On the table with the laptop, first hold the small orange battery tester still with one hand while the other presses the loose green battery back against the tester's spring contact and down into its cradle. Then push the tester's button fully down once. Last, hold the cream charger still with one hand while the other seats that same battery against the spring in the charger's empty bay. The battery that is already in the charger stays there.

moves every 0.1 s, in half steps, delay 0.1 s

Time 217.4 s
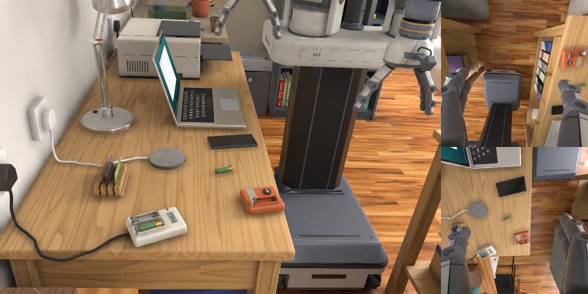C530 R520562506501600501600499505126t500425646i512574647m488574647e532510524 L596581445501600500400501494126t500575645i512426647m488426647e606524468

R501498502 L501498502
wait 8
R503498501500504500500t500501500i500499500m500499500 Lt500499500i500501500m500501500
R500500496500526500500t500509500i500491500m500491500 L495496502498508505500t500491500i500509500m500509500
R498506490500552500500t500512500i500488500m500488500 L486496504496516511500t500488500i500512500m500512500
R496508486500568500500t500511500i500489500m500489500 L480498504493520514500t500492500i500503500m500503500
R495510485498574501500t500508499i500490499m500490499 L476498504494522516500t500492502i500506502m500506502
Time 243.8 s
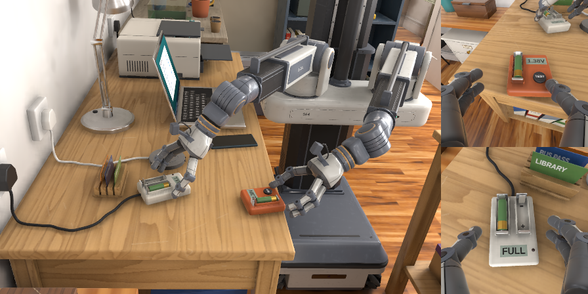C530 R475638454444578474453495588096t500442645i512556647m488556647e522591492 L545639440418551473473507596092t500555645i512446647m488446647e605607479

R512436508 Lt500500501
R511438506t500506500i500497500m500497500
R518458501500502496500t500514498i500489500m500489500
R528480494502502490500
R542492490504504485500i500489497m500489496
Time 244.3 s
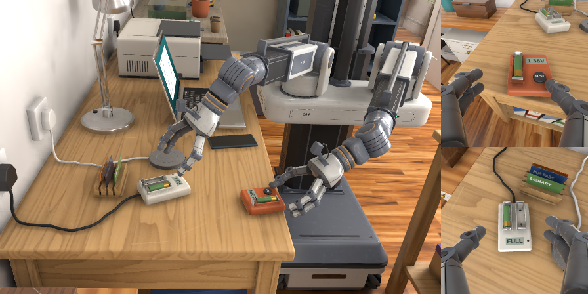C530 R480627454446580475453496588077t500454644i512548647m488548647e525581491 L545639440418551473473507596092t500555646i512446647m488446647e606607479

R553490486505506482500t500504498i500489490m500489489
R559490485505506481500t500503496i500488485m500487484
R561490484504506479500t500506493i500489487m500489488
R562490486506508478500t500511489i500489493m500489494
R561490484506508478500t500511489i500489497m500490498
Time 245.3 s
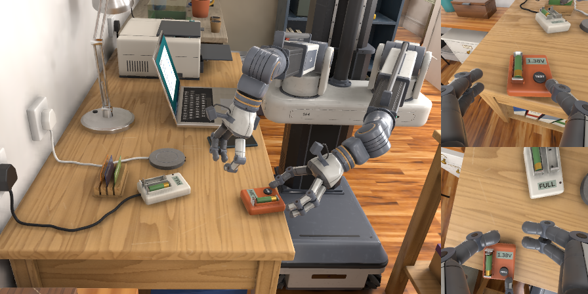C530 R511626446476597489465502594025t500474629i512517630m488516630e534571476 L545639440418551473473507596092t500555645i512446647m488446647e605607479

R559512485508508479500t500507500i500498500
R559516485508508479500t500506500
R559516485506508480500t500506500 Lt500500501
R557516486506508480500t500501500
R552514488505506482500t500503498i500496499m500497499
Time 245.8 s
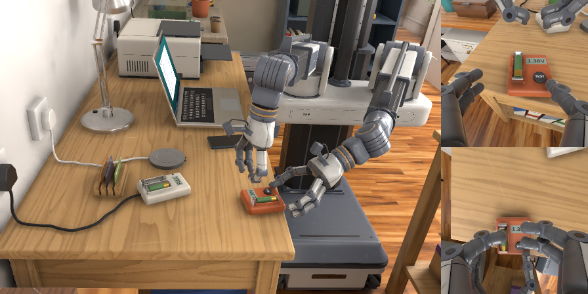C530 R525630442492600496471501596016t500482629i512515630m488515630e538573468 L545639440418551473473507596092t500555646i512446647m488446647e605607479

R542514490505504487500t500502500i500499500m500501500
R534512494505504491500t500504499i500498499m500498499
R528512494504502494500t500501501i500501501m500501501
R520510496502502495500
R510506498
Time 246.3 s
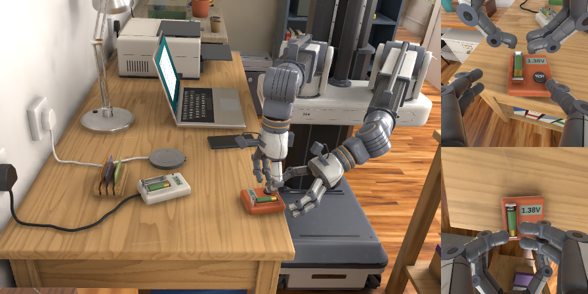C530 R534634440499600500474500597013t500484629i512514631m488514630e541576464 L545639440418551474473507596092t500555646i512446647m488446647e606607479

Ri500501500m500501500
hold
R501496502
hold
R500504500
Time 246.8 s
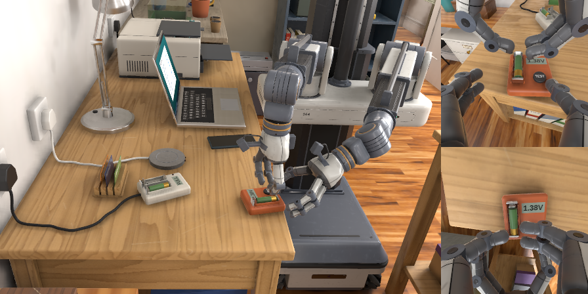C530 R534635440500600500475500597014t500484629i512515631m488515631e541576464 L545639440418551474473507596092t500555646i512446647m488446647e606607479

R502520499
R502532499 Lt500500499
R502532499
R500524500
R501514502
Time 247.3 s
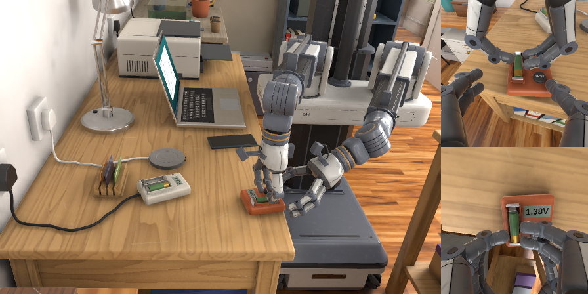C530 R534641440500600500475500597014t500484629i512515631m488515631e541582463 L545639440418551473473507596092t500555645i512446647m488446647e605607479

R501510502
R501508502
Lt500500501
hold
Rt500504500i500496500m500496500
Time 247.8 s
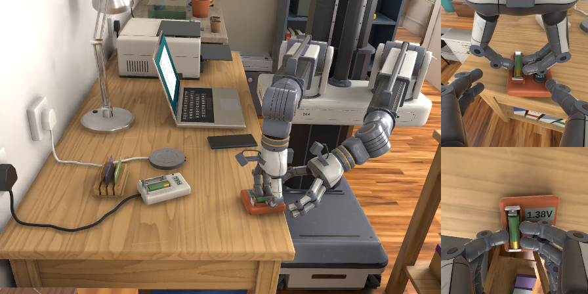C530 R534644440500600500475500597014t500484629i512515631m488515630e541584464 L545639440418551473473507596092t500555645i512446647m488446647e605607479

Rt500505500i500495500m500495500
Rt500505500i500495500m500495500
Rt500504500i500499500m500499500
Rt500506495i500494496m500494496
Rt500513490i500488493m500488493
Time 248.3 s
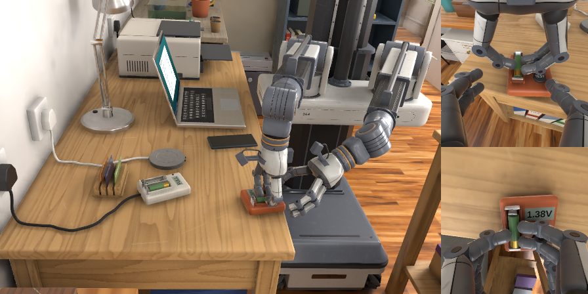C530 R534643440500600500475500597008t500487630i512512631m488512631e541584464 L545639440418551473473507596092t500555646i512446647m488446647e606607479

Rt500518485i500483489m500483489
hold
Rt500520484i500482489m500482489
hold
Rt500520484
